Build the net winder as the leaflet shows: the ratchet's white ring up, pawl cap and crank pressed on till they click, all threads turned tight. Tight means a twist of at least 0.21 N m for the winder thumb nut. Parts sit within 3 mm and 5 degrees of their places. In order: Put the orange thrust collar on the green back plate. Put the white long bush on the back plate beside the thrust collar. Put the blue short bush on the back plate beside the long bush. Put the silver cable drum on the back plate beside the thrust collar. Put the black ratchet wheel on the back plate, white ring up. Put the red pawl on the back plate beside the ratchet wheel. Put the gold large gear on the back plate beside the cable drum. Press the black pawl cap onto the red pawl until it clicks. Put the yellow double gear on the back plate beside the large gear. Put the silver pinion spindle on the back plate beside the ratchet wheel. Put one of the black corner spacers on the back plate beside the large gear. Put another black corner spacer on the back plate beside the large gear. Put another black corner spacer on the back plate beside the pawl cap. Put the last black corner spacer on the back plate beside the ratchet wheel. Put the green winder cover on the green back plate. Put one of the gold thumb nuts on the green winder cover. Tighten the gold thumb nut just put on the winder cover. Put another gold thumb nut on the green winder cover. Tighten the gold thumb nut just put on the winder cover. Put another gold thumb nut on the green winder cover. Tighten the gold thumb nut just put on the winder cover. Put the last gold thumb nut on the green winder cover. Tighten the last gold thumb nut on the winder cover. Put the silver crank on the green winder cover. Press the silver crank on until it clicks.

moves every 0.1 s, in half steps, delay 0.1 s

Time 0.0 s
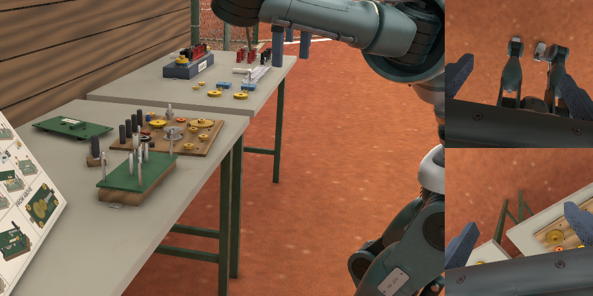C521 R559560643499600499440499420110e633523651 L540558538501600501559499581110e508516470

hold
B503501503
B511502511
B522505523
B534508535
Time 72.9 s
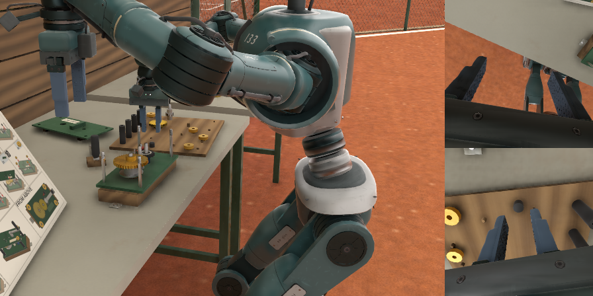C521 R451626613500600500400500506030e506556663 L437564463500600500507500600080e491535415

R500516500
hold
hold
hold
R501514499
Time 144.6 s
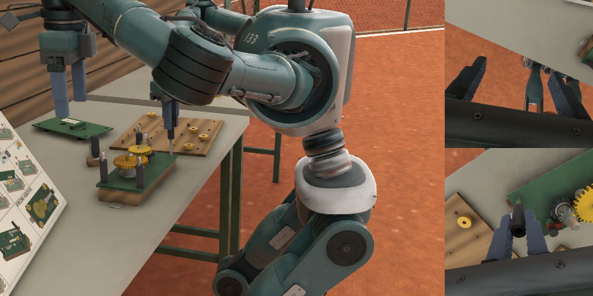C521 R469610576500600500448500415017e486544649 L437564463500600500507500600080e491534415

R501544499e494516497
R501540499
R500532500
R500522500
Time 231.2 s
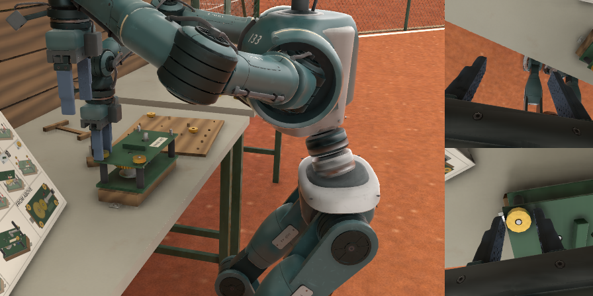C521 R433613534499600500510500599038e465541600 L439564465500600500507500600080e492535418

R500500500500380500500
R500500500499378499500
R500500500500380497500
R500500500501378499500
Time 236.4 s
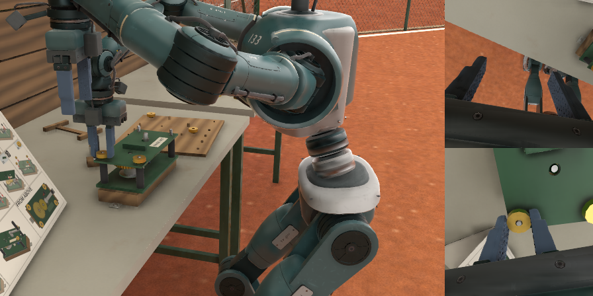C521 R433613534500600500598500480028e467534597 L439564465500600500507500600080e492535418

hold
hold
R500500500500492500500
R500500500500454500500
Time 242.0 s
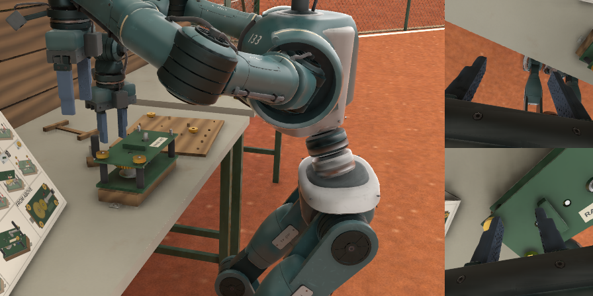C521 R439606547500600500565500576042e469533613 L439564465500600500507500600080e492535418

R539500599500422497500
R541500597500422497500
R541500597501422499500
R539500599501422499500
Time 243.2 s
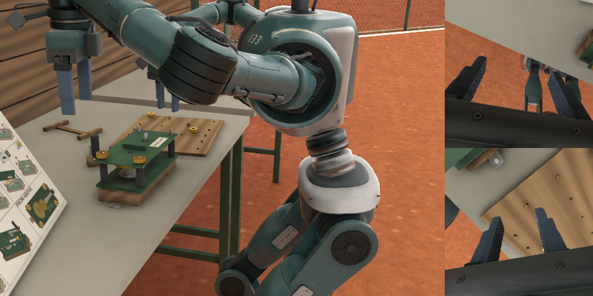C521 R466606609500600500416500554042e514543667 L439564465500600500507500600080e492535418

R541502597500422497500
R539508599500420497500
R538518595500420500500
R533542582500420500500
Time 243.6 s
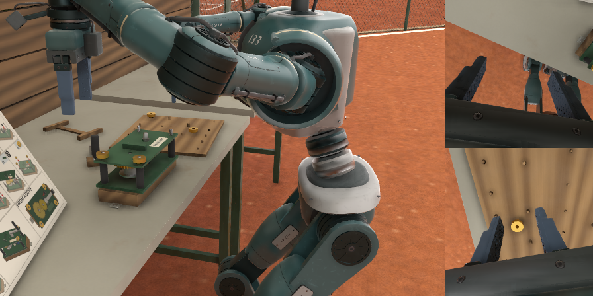C521 R475607630500600500400500499042e537552673 L439564465500600500507500600080e492535418

R528566570501422499500
R519580547501426499500
R512582528500432500500
R505566513500448500500
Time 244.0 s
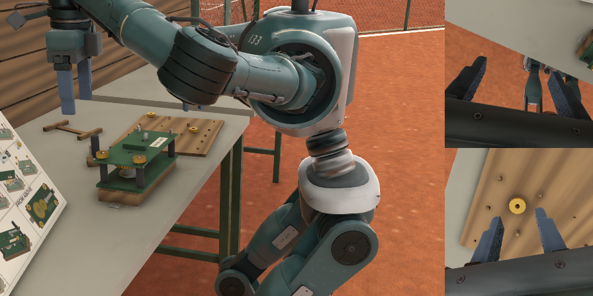C521 R481619645500600500416500446042e551558672 L439564465500600500507500600080e492535418

R502546504500466500500
R500522500500482500500
R500508500
hold
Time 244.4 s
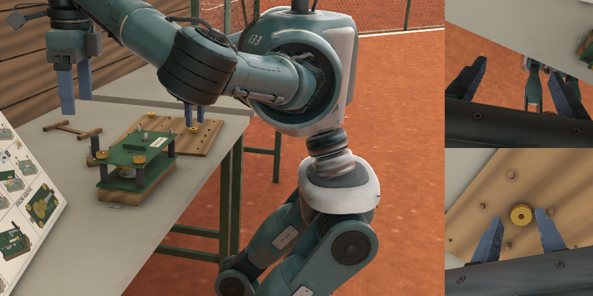C521 R482629646500600500434500425042e550558672 L439564465500600500507500600080e492535418

hold
R496504502
R492512503501500501500
R493518502
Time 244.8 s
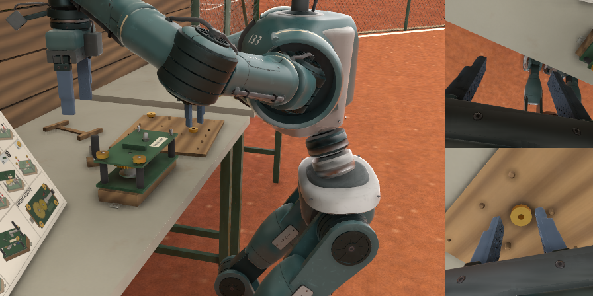C521 R481630647500600500434500425042e550558672 L439564465500600500507500600080e492535418

R497520500
R500520500
R500518500
hold
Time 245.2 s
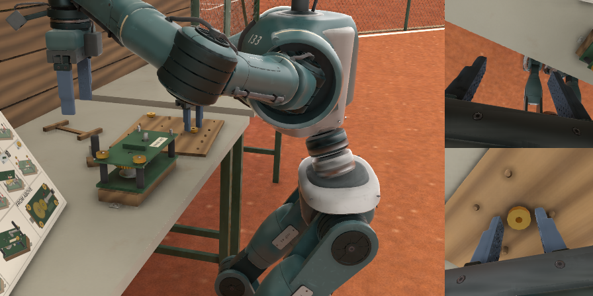C521 R481634647500600500434500425042e548557673 L439564465500600500507500600080e492535418

R500502500
hold
R500500500500500500477
hold
hold
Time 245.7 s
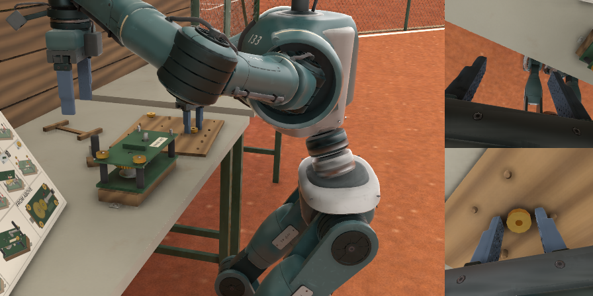C521 R480635647500600500434500425041e547557673 L439564465500600500507500600080e492535418

hold
hold
hold
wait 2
R500484500
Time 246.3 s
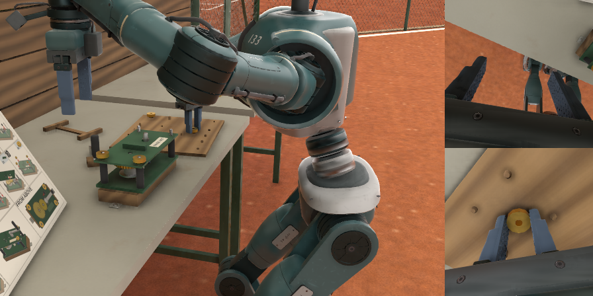C521 R480635647500600500434500425028e547557673 L439564465500600500507500600080e492535418

R500466500
R499446499500488500500
R499434499501476499500
R497426494501468499500
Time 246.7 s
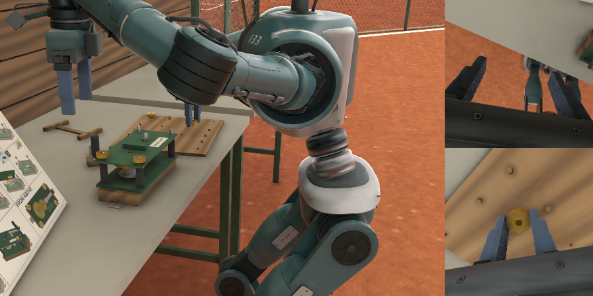C521 R480627647500600500439500421028e549557672 L439564465500600500507500600080e492535418

R494420489499466499500
R491418483499464499500
R489424476500464500500
R483430465500464500500
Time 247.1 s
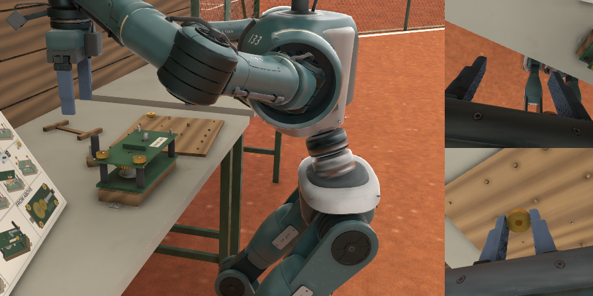C521 R479610644500600500461500408028e549557672 L439564465500600500507500600080e492535418

R477440457499464499500
R469454445499464499500
R466470433500466500500e429466492
R465486429500466500500
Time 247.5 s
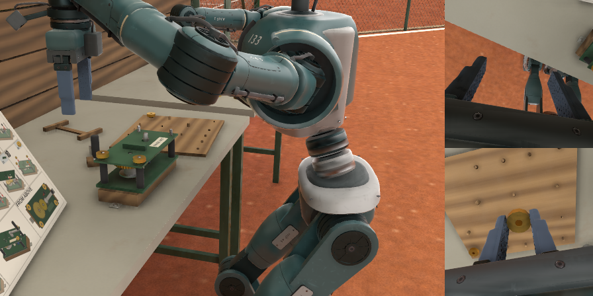C521 R473598634500600500487500401028e539553673 L439564465500600500507500600080e492535418

R463494428500464500500
R463500425499464499500
R463502425500464500500
R463502425499464501500
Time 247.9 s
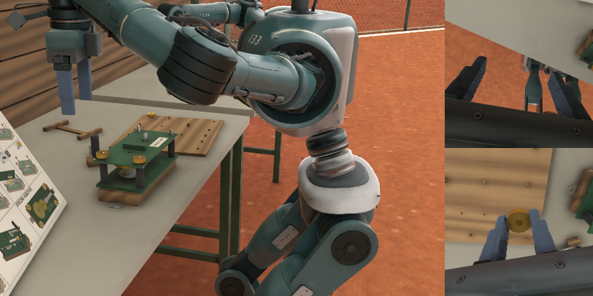C521 R465597618501600500513500401028e522546670 L439564465500600500507500600080e492535418

R464500426499464501500e428476466
R464498426500464500500e426474459
R462500427500464500500e426480453
R463502425499464499500e430482449
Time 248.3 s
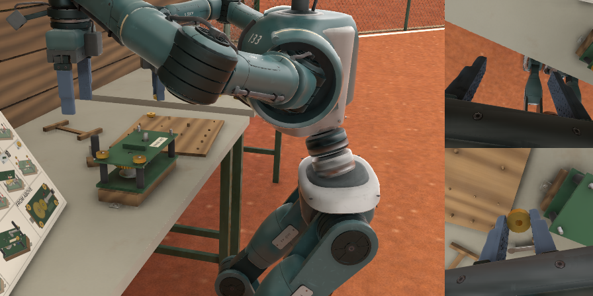C521 R458597602500600501539501408028e506540663 L439564465500600500507500600080e492535418

R464504426497464500500
R466506433499466501500
R471512440500470500500
R480516457500478500500
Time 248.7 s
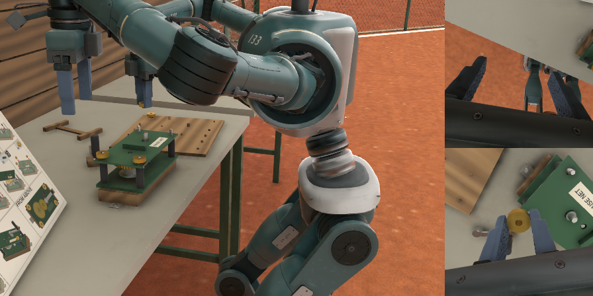C521 R450598588501600500561500421028e491538652 L439564465500600500507500600080e492535418

R488516475499486501500
R494510489499492501500
hold
hold
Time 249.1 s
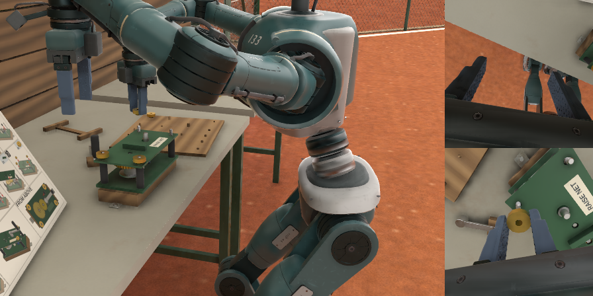C521 R447601583500600500569500427028e486539647 L439564465500600500507500600080e492535418

hold
R500510503
R500522503
R499530501
R500530500
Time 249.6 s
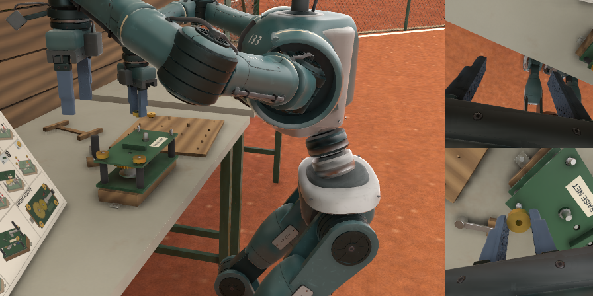C521 R447603583500600500569500427028e486540647 L439564465500600500507500600080e492535418

R500522500
R500514500
R500512500
R500512500
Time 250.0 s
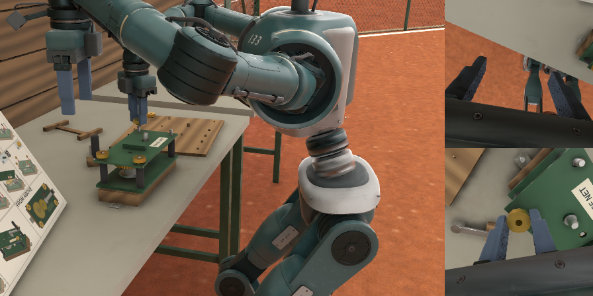C521 R447608583500600500569500427028e485543647 L439564465500600500507500600080e492535418

hold
hold
hold
R500506500
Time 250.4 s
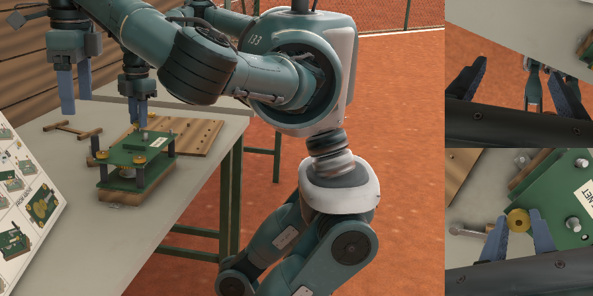C521 R447610583500600500569500427028e485543647 L439564465500600500507500600080e492535418

R500512500
R500512500
R500510500500508500500
R500506500500550500500e500496500
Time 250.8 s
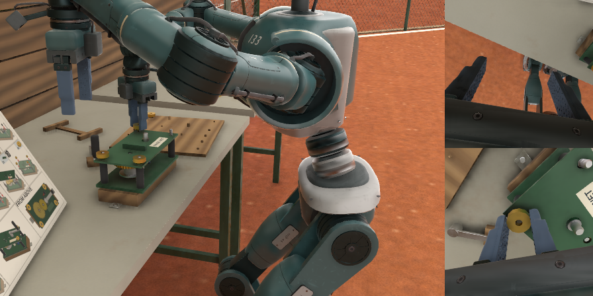C521 R447612583500600500568500427028e485544647 L439564465500600500507500600080e492535418

R500504500500594500500
R500504500501616501500
R500504500501620501500e498492496
R500504500501620501500
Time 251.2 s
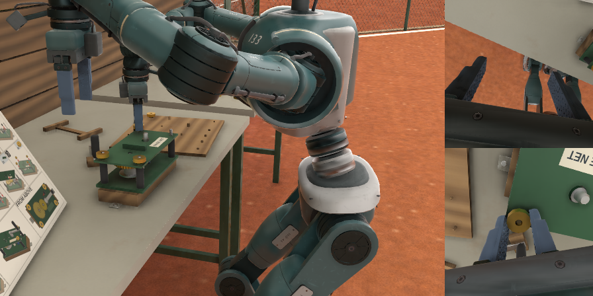C521 R447612583500600500509500400028e485543647 L439564465500600500507500600080e492535418

R500504500501622501500
R500504500501622501500e498492496
R500504500501620501500
R500504500500620500500
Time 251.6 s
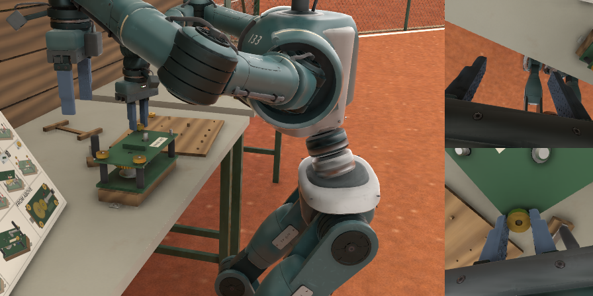C521 R447612583500600500429500430028e485542646 L439564465500600500507500600080e492535418

R500504500500620500500
R500504500501622501500e500488497
R500504500501622501500
R500504500501622501500
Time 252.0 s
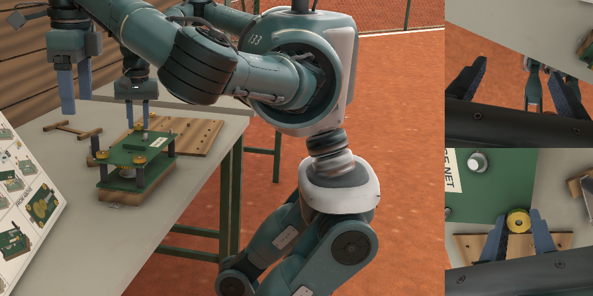C521 R447612583500600500400500510028e485540646 L439564465500600500507500600080e492535418

R500504500501622501500
R500504500501622501500e500490497
R500504500501622501500
R500504500501622501500
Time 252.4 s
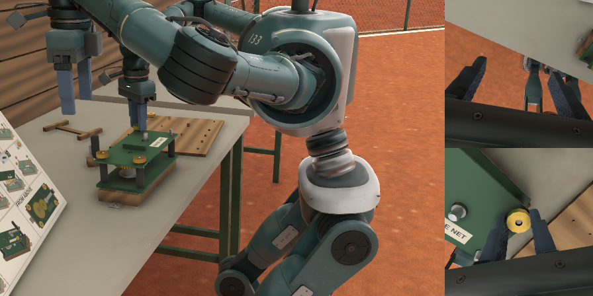C521 R447612583501600500444501583028e484539645 L439564465500600500507500600080e492535418

R500502500501622501500e498488493
R500502500501622501500
R500502500501620501500
R500502500501620501500
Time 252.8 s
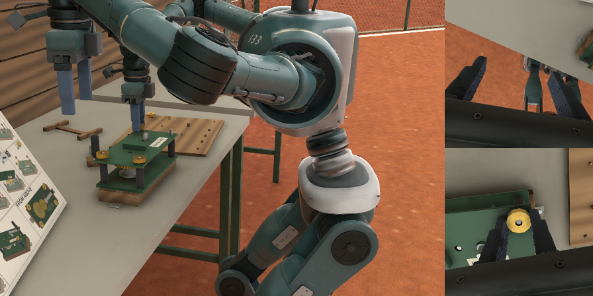C521 R447612583500600499528501596028e485537645 L439564465500600500507500600080e492535418

R500502500503622500500e498486493
R500502500503620500500
R500502500503622500500
R500502500501620501500e500488494
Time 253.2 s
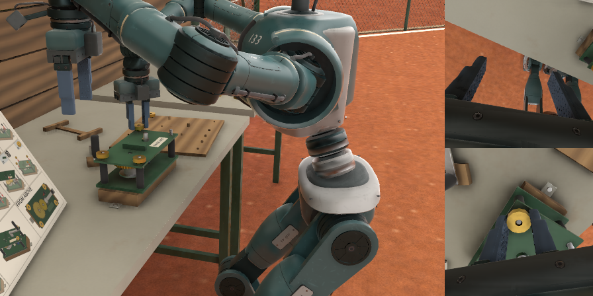C521 R447612583500600500592500539028e485534644 L439564465500600500507500600080e492535418

R500502500501612501500
R500502500500572500500
R500502500500528500500
hold
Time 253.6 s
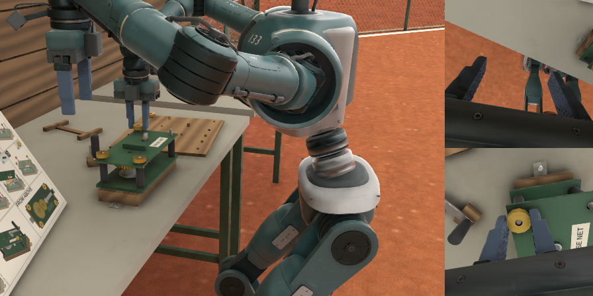C521 R447612583500600500597500476028e485533643 L439564465500600500507500600080e492535418

hold
R500502500500498500510
hold
hold
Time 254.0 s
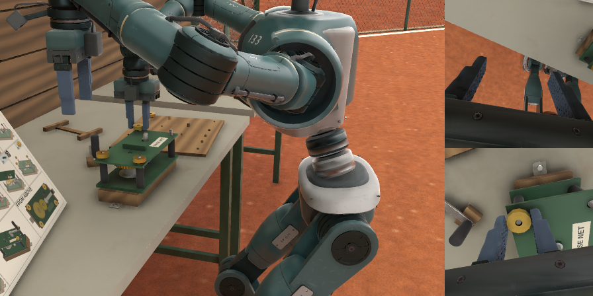C521 R447612583500600500597500476035e485533643 L439564465500600500507500600080e492535418

R500500500500500500500
R500500500500492500500
R500500500500450500500
R500500500500406500500e500504503
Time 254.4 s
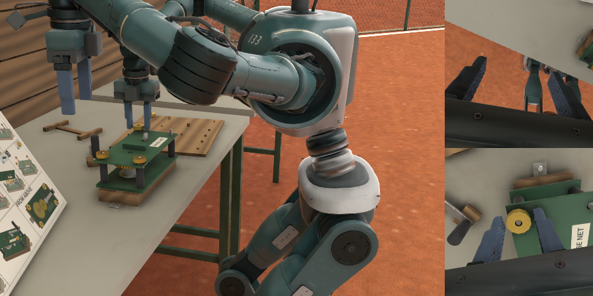C521 R447612583500600500598500482038e485533643 L439564465500600500507500600080e492535418

R500500500499386499500
R500500500499380499500
R500500500500378500500
R500500500500378500500e500508503
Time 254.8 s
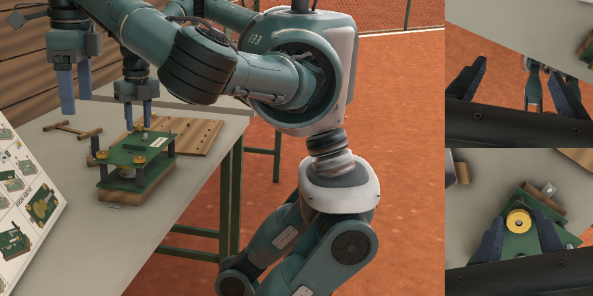C521 R447612583500600500580500560038e485535644 L439564465500600500507500600080e492535418

R500500500500378500500
R499500501499380499500
R500500500500378497500
R500500500500380500500e500506503
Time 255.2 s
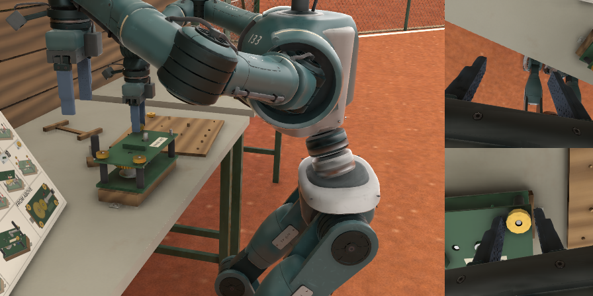C521 R447612583501600500504500600038e485537645 L439564465500600500507500600080e492535418

R500500500500378500500
R500500500499378499500
R500500500499380499500e499506499
R500500500499380499500
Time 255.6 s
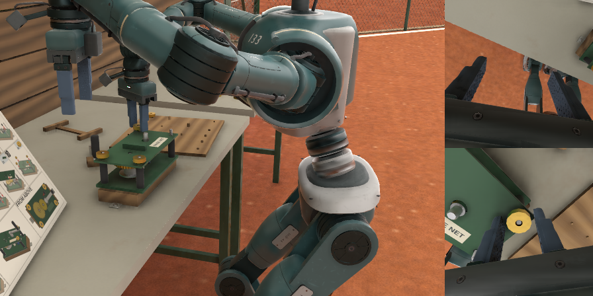C521 R447612583501600500425500566038e484539645 L439564465500600500507500600080e492535418

R500500500500378500500
R500500500500378500500
R500500500499378499500e499504499
R500500500500380497500
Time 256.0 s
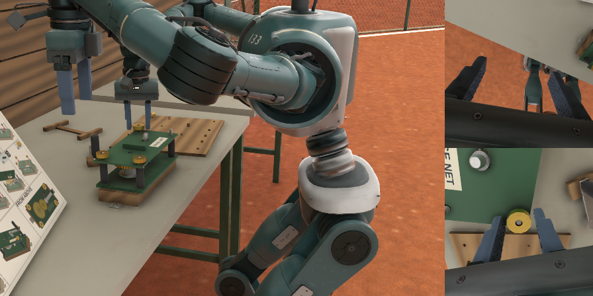C521 R447612583500600500401500483038e485541646 L439564465500600500507500600080e492535418

R500500500500380500500
R500500500499380499500
R500500500499380499500
R500500500500378500500e500502500
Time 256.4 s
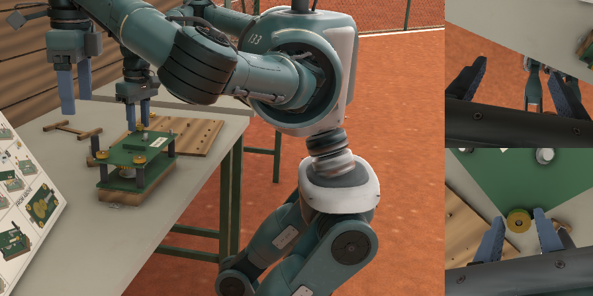C521 R447612583501600500450500413038e485542646 L439564465500600500507500600080e492535418

R500500500500376500500
R500500500501380499500
R500500500500380497500
R500500500499388499481e500502500
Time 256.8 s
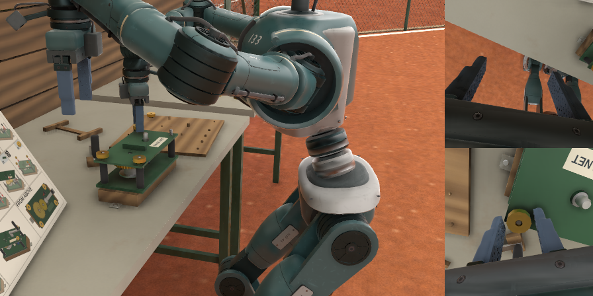C521 R447612583500600501535500407038e484544646 L439564465500600500507500600080e492535418

R500500500499426499500
R500500500500472500500
hold
R500500500500508500500
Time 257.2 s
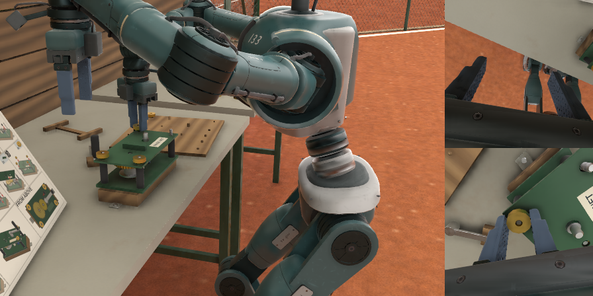C521 R447612583501600500572500430028e484544647 L439564465500600500507500600080e492535418

R500500500501550501500
R500500500501594501500
R500500500501616501500e498492496
R500500500501620501500
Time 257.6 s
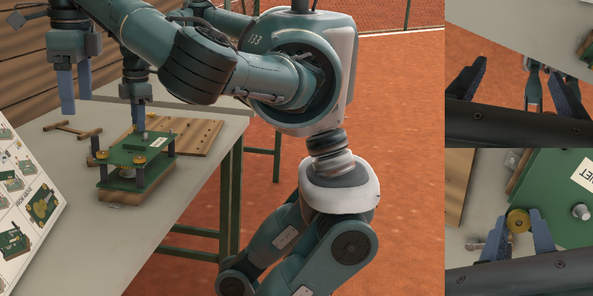C521 R447612583501600500534500406028e484544647 L439564465500600500507500600080e492535418

R500500500501622501500
R500500500501622501500e498492496
R500500500501622501500
R500500500501622501500
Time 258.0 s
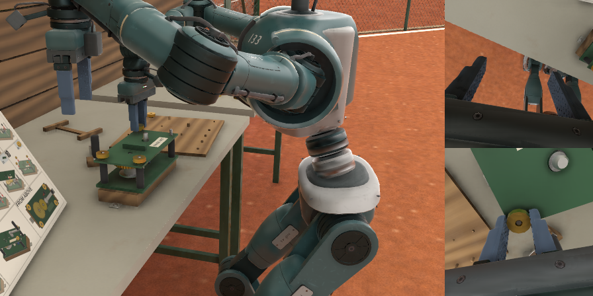C521 R447612583501600499448500414028e485543646 L439564465500600500507500600080e492535418

R500500500501622501500e500490497
R500500500501620501500
R500500500503622500500
R500500500501622501500
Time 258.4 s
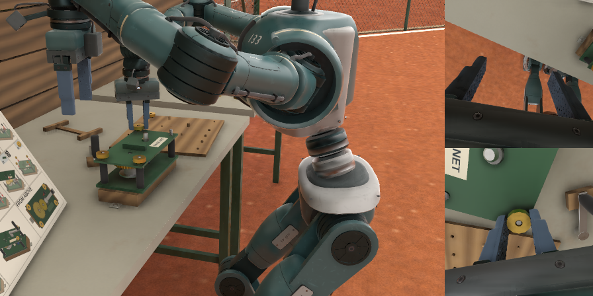C521 R447612583500600500401500486028e485541646 L439564465500600500507500600080e492535418

R500500500501622501500e500488497
R500500500501622501500
R500500500501622501500
R500500500501622501500e501490499
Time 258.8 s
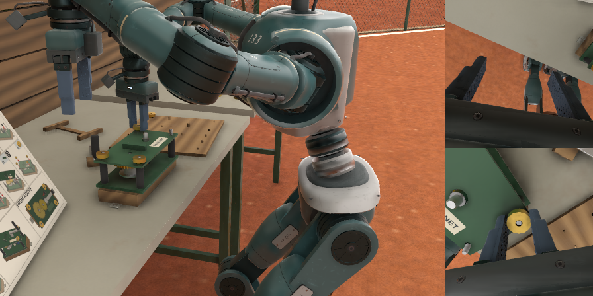C521 R447612583501600500426501568028e484539645 L439564465500600500507500600080e492535418

R500500500501622501500
R501500501501624501500
R501500501501622501500e500486494
R500500500503620500500
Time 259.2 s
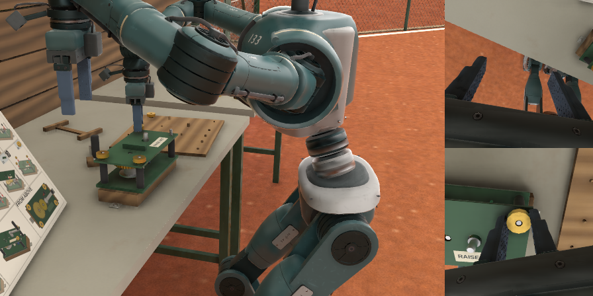C521 R447612583500600499507501600028e485538645 L439564465500600500507500600080e492535418

R500500500503620500500
R500500500503624500500
R500498500503622500500e500486494
R500498500503622500500
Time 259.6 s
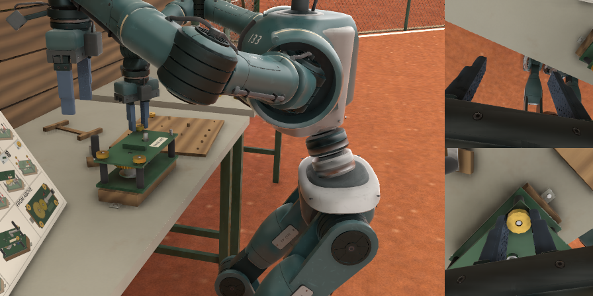C521 R447612583500600500582500558028e485536644 L439564465500600500507500600080e492535418

R500498500501622501500
R500498500501614501500e500482492
R500498500500572500500
R500498500500528500500
